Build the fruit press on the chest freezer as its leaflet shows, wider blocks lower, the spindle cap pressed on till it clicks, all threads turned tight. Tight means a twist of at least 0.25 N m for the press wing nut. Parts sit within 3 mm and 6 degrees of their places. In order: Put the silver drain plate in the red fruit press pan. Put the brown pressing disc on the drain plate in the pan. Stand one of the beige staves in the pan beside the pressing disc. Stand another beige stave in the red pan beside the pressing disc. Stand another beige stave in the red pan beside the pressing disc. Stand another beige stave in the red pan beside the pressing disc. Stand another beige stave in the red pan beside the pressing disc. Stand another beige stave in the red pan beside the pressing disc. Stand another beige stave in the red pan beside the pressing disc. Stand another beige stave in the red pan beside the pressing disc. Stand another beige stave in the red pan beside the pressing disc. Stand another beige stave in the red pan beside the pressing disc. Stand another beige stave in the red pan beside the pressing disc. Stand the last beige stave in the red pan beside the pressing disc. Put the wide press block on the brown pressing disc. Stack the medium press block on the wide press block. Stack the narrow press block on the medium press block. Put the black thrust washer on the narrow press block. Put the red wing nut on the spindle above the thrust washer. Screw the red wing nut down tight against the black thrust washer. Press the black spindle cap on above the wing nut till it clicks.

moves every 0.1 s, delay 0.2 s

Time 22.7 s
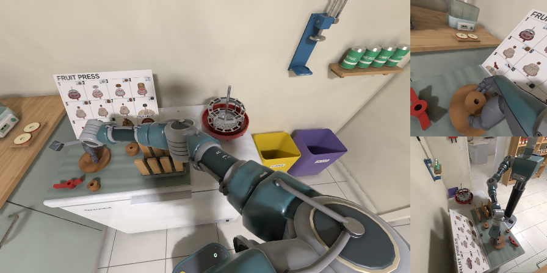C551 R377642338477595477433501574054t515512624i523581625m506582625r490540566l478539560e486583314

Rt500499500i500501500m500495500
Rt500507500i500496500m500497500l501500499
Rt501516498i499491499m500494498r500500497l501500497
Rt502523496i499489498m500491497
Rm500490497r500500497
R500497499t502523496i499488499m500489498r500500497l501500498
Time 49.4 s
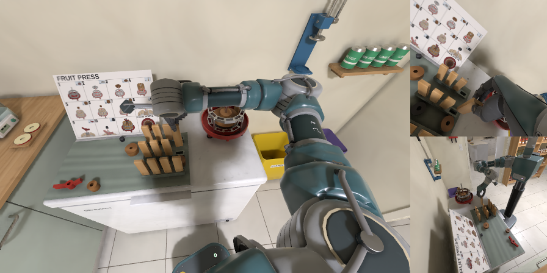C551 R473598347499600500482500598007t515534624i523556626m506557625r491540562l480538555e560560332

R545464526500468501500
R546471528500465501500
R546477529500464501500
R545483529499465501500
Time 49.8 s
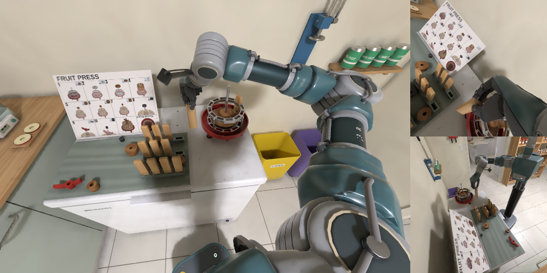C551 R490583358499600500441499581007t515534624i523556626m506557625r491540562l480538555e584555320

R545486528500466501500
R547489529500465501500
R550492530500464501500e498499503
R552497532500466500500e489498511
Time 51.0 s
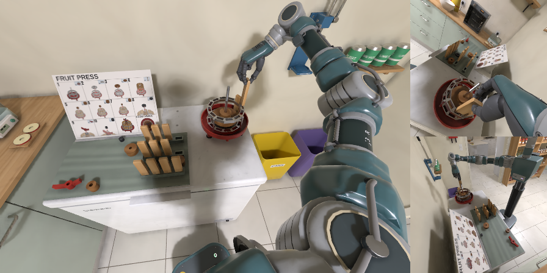C551 R540585391496600497401496490007t515534624i523556626m506557625r491540562l480538555e582556321

hold
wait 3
R499501497
R499502497500499500500
R500504497
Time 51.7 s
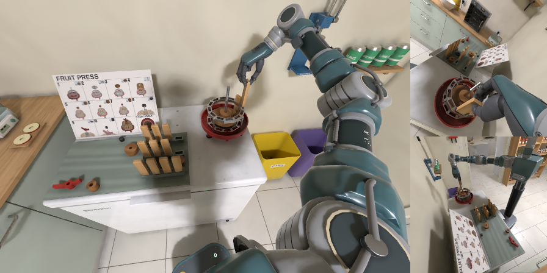C551 R540585391497600497401496490007t515534624i523556626m506557625r491540562l480538555e582556321

R499505498
R499507498
R499510498
R500516498
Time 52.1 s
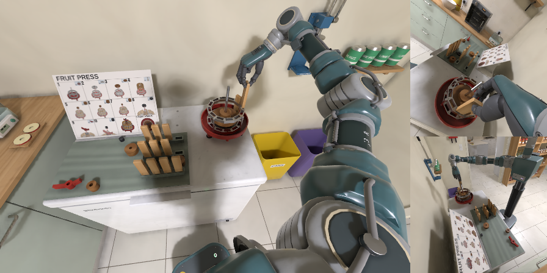C551 R540588391497600497401496490007t515534624i523556626m506557625r491540562l480538555e582557320

R500522499
R499527499
R499529499
R499527498
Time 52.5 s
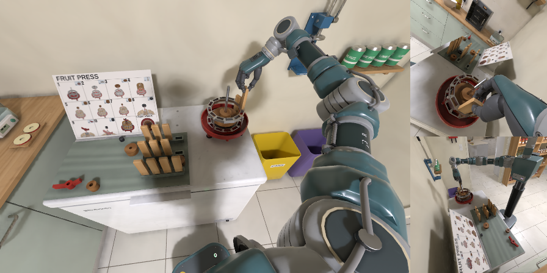C551 R540596391496600497401496490007t515534624i523556626m506557625r491540562l480538555e583560320

R500522498
R500517498
R499513498
R499507498
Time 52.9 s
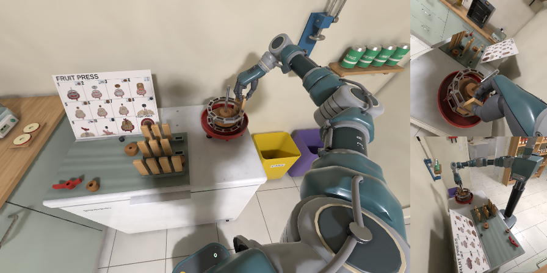C551 R540607391496600496401496490007t515534624i523556626m506557625r491540562l480538555e583564319

hold
hold
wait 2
Rt501509497i499495498m500496498l500500499
R499500498t501500500i500499500m500499500l500500499
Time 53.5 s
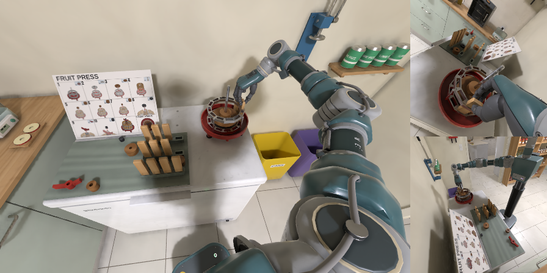C551 R540610391496600497401496490007t515534624i523556626m506557625r491540562l480538555e583565319

Rt500499500i500501500m500501500l500500501
Rt500499500i500502500m500502500l500500501
Rt500499500i500503500m500503500
Rt500498500i500503500m500503500
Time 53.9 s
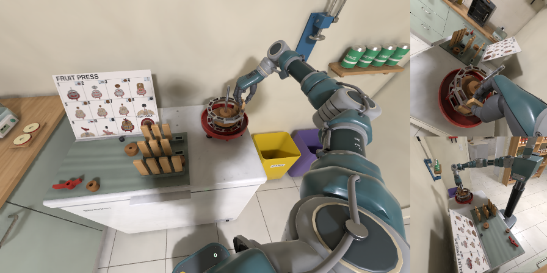C551 R540610391496600497401496490010t515532625i523558626m506558626r490540562l479538555e583565319

Rt500492500i500510500m500509500r500500501l500500501
Rt500493500r500500502l500500502
Rt500496500
Rr500500502
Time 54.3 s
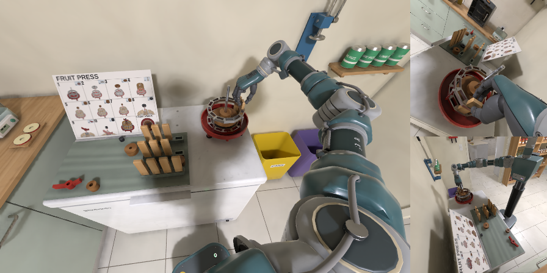C551 R540610391496600497401496490024t515526625i523566626m506566625r491540563l479538556e583565319

Rm500501500l501501501
Rr500500502
Rl500501501
Rl500500501
Rl500500501
Rl500500501
hold
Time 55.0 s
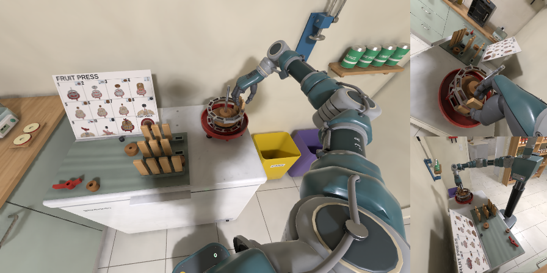C551 R540610391496600497401496490027t515525625i523568626m506568626r491540566l479539559e583565319

hold
R500492498
R500480498
R498463497e498486504
R495448496500502500500e498482504
R484444493500507500500e502482500
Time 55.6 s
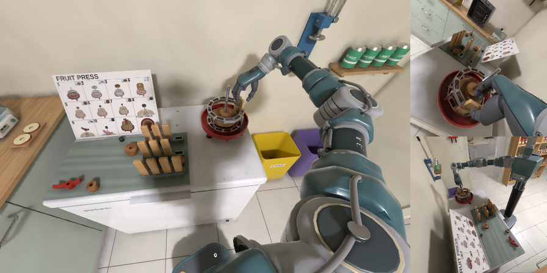C551 R540602391496600497401496490027t515525625i523568626m506568626r491540566l479539559e583562319

R467451488501515499500
R452464484501523499500
R441478481501529500500
R437490480500532500500
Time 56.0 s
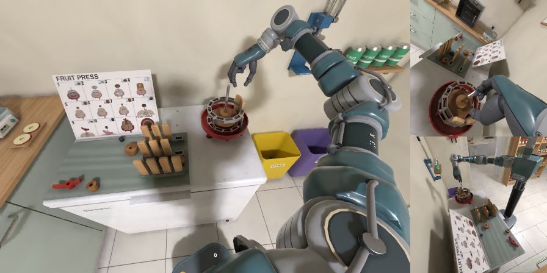C551 R527582387497600498401498510027t515525625i523568626m506568626r491540566l479539559e586556317

R436499479500534500500
R438506480501535500500
R440511480501536500500e482497514
R440515480500536500500e471496520
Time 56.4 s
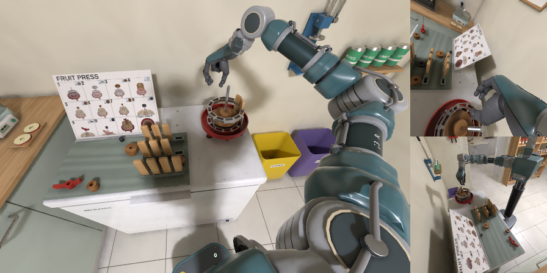C551 R501581379498600499417499556027t515526625i523568626m506568626r491540566l479539559e585555319

R439520480500536500500
R440526481501535500500
R442532482501532500500
R447537483500528500500
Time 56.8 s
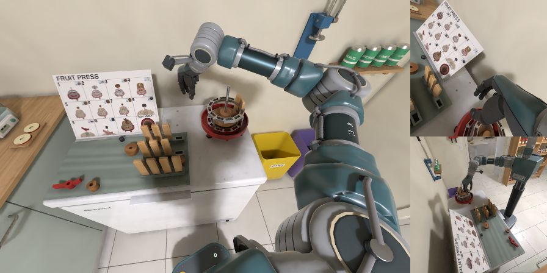C551 R476589371499600500457500590027t515526625i523568626m506568626r491540566l479539559e568555329

R455543485500521500500e446517512
R467544488500513500500e459516506
R483536493
R495524496
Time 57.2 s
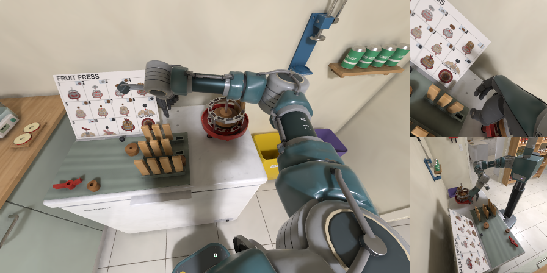C551 R457607365499600499487501599027t515526625i523568626m506568626r491540566l479539559e545562335

R500511498
R499502498501500500500
hold
hold
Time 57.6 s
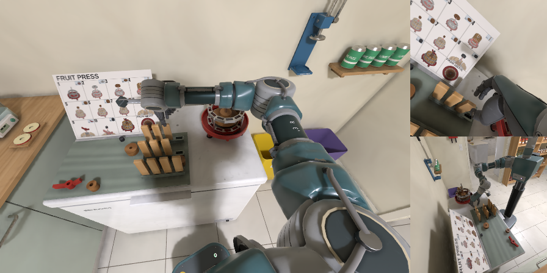C551 R456614364499600499488500599027t515526625i523568626m506568626r491540566l479539559e543565334

R499508499t500505500i500493500m500495500
R499515500t500506500
R499518499t500506500i500492500m500494500
R499514499t500505500i500492499m500494500
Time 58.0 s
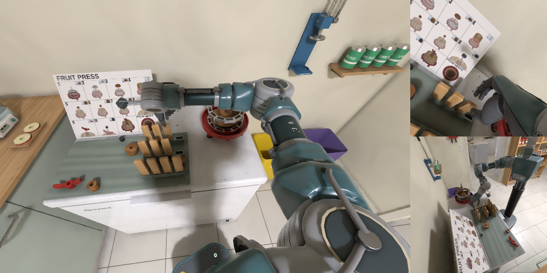C551 R455617365499600500488500599020t515529625i523564626m506565626r491540566l479539559e543566334

R499509498t500505500i500493499m500494500
Rt500505500i500493500m500494500
Rt500500499i500499500m500494500
Rt500505499i500497499m500498499
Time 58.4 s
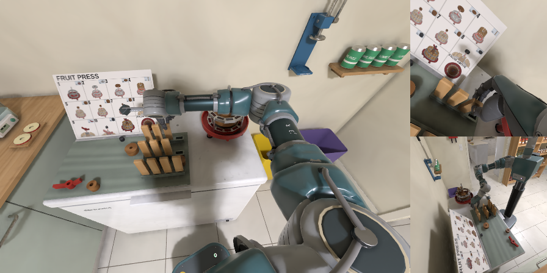C551 R455621365499600500488500599009t515533625i524557626m506558626r491540566l479539559e543569334

Rt501512496i499495497m500497497r500501498l500501499
Rt502519494i498492497m500495496r500500497l501500497
R500499499t502520493i498491496m500492496l501501497
Rt502518494r500500497
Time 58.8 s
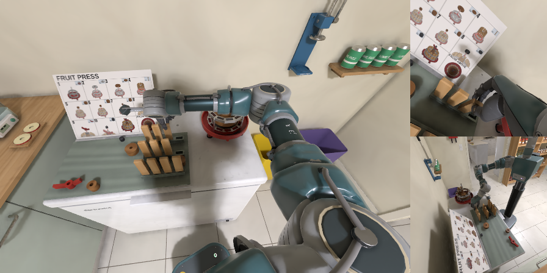C551 R455621365499600500488500599007t515534624i524556626m506558625r491540565l479539558e543569334

Rl501499498
hold
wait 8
R499485499
R499470499
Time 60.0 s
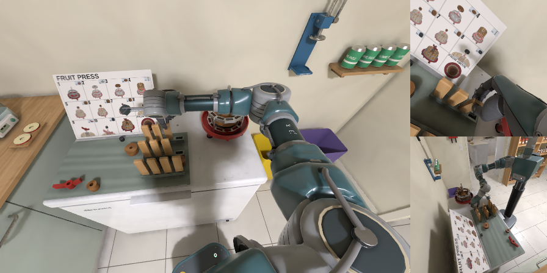C551 R455621365499600500488500599007t515535624i524556625m507557625r491540562l480538555e543569334

R499465499e500483502
R499471498e499483502
R499483498e500492501
Re500500500
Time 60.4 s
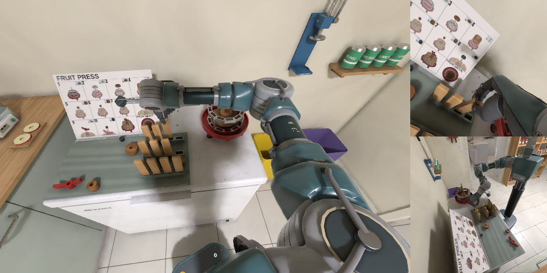C551 R455611365499600500488500599007t515535624i524556625m507557625r491540562l480538555e543563335

hold
hold
hold
hold
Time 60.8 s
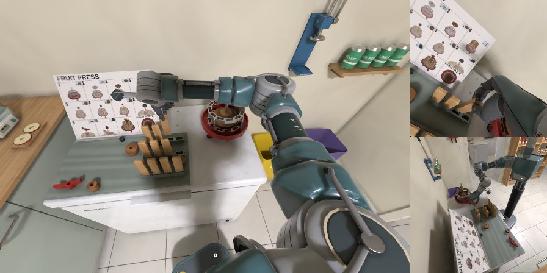C551 R455608365499600500488500599007t515535624i524556625m507557625r491540562l480538555e542563335

R510493504
R523486512500502500500
R538477521500506500500
R548472526500509500500e531485495
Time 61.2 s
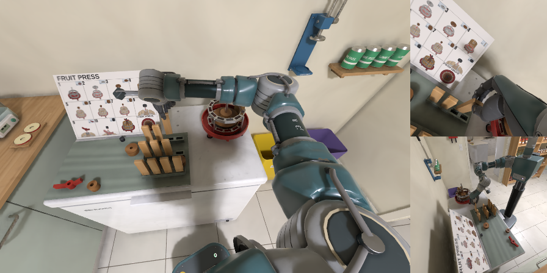C551 R460605367499600500489500599007t515535624i524556625m507557625r491540562l480538555e547562334

R553469528500513500500e533485493
R554469528500515499500e528486493
R554469529500517499500e525488492
R555470529500518499500e522489492
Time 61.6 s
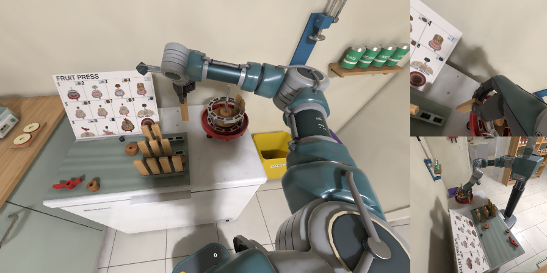C551 R481593380499600500507500600007t515535624i524556625m507557625r491540562l480538555e560555332

R556471530500518499500e518489493
R557473530500517499500e516491493
R558478530501515499500e515493493
R557484530501514499500e512495494
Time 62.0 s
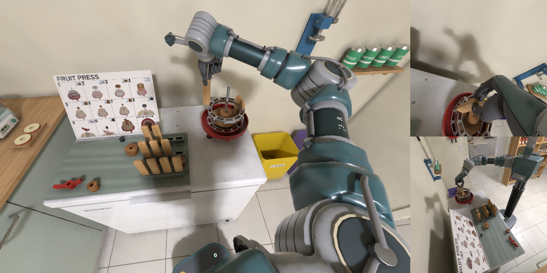C551 R505581394500600499532501595007t515535624i524556625m507557625r491540562l480538555e568551328

R550497526500510499500e510500495
R538511520500506500500e509505496
R522521511e509508496
R509523503501501499500
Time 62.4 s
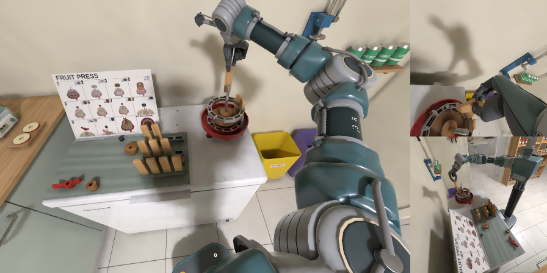C551 R527579405500600499546501589007t515535624i524556625m507557625r491540562l480538555e573549326

R502515499
hold
hold
hold
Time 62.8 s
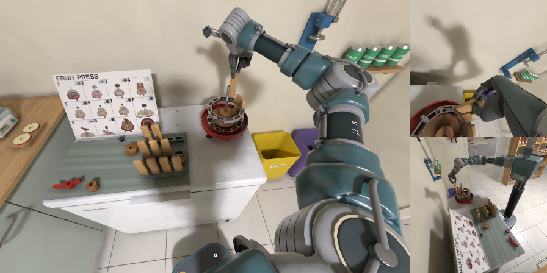C551 R529586407501600499547500588007t515535624i524556625m507557625r491540562l480538555e575552325

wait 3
R499500498
R499502499
R499504499
R499505498
R499506498
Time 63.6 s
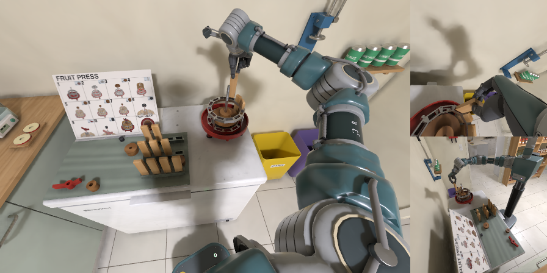C551 R529587407501600499547500588007t515535624i524556625m507557625r491540562l480538555e575553325

R500509498
R500516499
R500523499501500501500
R500527498
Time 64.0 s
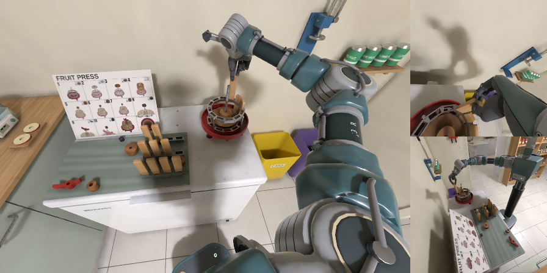C551 R529591407501600500547500588007t515535624i524556625m507557625r491540562l480538555e575554325

R500529498
R500526498
R500522498
R500517498
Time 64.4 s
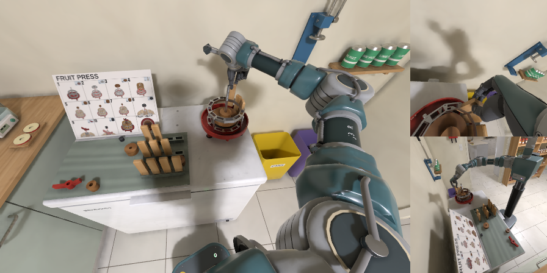C551 R529603407500600500547500588007t515535624i524556625m507557625r491540562l480538555e576559324

R499513498
R499507499
hold
hold
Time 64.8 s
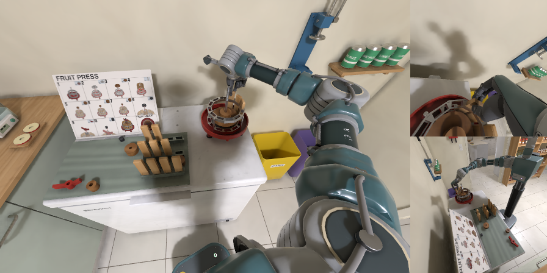C551 R529610407500600500547500588007t515535624i524556625m507557625r491540562l480538555e576561324

hold
R500499498t501509497i499495498m500496498
R500500498t500499500i500499500m500499500
Ri500501500m500501500
Rt500499500i500502500m500502500
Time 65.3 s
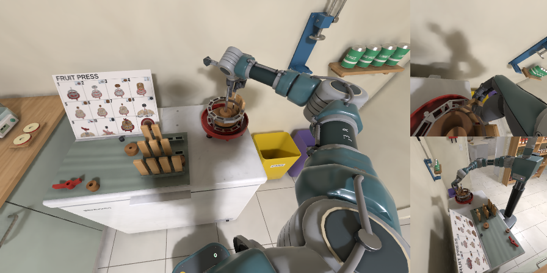C551 R529610407500600500547500588007t515534624i524556625m507557625r491540562l480538555e576561324

Rt500499500i500503500m500503500
R499496499t500498500i500503500m500503500e499495501
R499486499t500493500i500509500m500508500r500500502l500500501
R498475498i499509500m499508500l499500503
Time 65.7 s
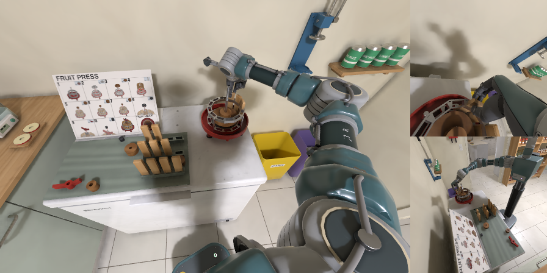C551 R529610407500600500547500588012t515532625i525559625m507560625r491540562l480538555e576560324

R491469495
R481467491500498500500r499500502l500501503
R464472483500495500500l500500501
R450479476500492500500r500500502l500500501
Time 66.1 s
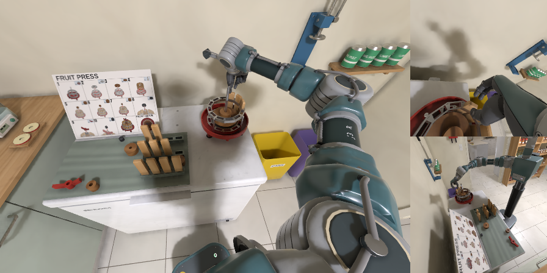C551 R527600406500600500547500588027t515526625i524568625m506568625r491540564l479538558e575556325

R444486469500490500500r500500501l500500501e484495508
R444492465500488500500e483496508
R446497462500486500500e484499507
R448500460499486500500e483501507
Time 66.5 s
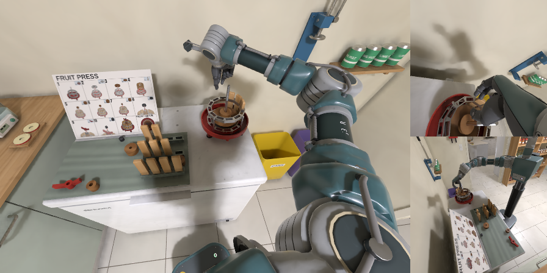C551 R506592395499600501535500594028t515525625i524568625m506568625r490540566l478538559e568555328

R449502457499485501500e481501507
R450505455500485501500
R454509453500486500500
R456512451499486500500
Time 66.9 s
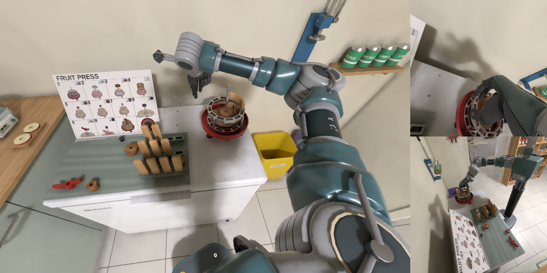C551 R484593378499600500514500599028t515525625i524568625m506568625r490540566l478539559e561555331

R459516450499487500500e476506506
R463520450500489500500
R469526454500492500500
R476532461499495501500
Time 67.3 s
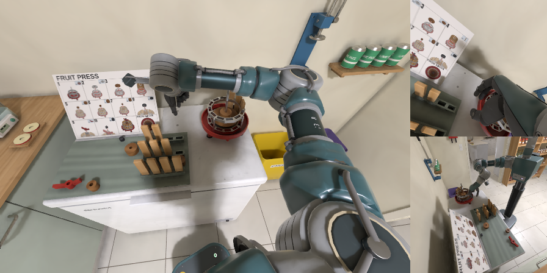C551 R467597358500600500495500600028t515525625i524568625m506568625r490540566l478539559e550557334

R486531475
R494524488500499500500
R499513496
R500505498
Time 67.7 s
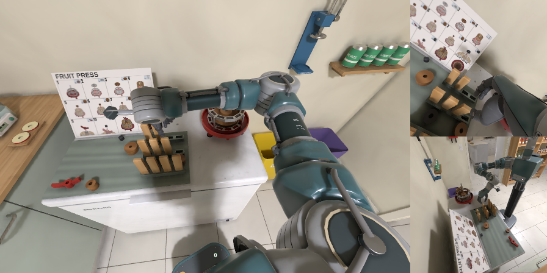C551 R458609344499600500489500599028t515525625i524568625m506568625r490540566l478539559e544563335

hold
hold
R500507498t500506500i500495500m500495500
R500515498
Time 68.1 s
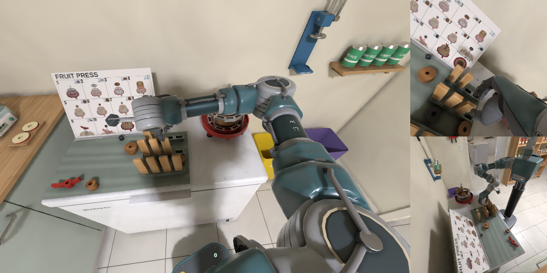C551 R458612344499600500488500599028t515525625i524568625m506568625r490540566l478539559e544564335

R500518499t500506500i500495500m500495500
R499515499t500505500i500494500m500494500
R500509499t500505500i500495500m500495500
R500503498t500505500i500494500m500494500
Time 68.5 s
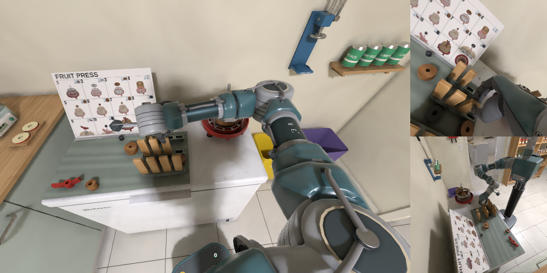C551 R458618344499600500488500599015t515532625i524562626m506562626r490540566l478539559e544568334

R500499498500500500500t500505500i500494500m500494500
Rt500502499i500498499m500499499
Rt501510497i499497498m500497498r500500499l501501499
R499500499t502517494i498495497m500495496r500500497l501501498
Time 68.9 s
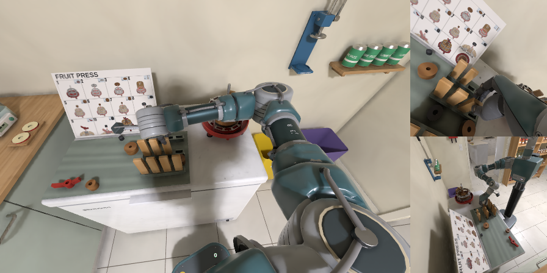C551 R458619344499600499488500599009t515533625i524557626m506558626r490540566l478539559e544568334

Rt502519493i498492497m499492496l501500497
Rr500500497l501500497
Ri499491497r500500498l501499498
Rm500491496l501499498
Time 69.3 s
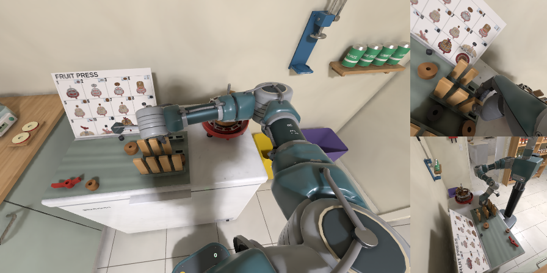C551 R458619344499600499489500599007t515536624i523558625m506558625r490540563l479539556e544568334

hold
hold
Ri498491497
hold
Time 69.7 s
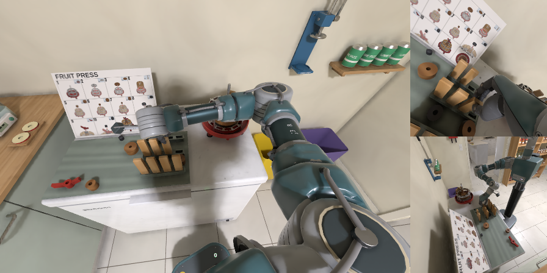C551 R458619344499600499488500599007t515536624i524558625m507558625r490540562l480538555e544568334

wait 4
R500485499
R499470499
R499466498e499483502
R499471498e500483502
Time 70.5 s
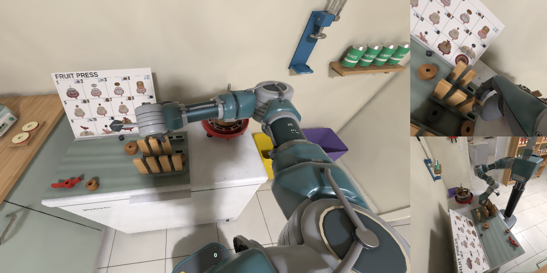C551 R458613344499600500488500599007t515536624i524558625m507558625r490540562l480538555e544566334

R500482498
hold
hold
hold
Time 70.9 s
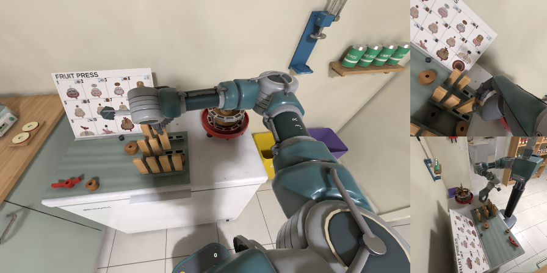C551 R458605343499600500488500599007t515536624i524558625m507558625r490540562l480538555e544561335

hold
R509494503
R521488509500498500500
R535481515500493500500
R545477519500488500500
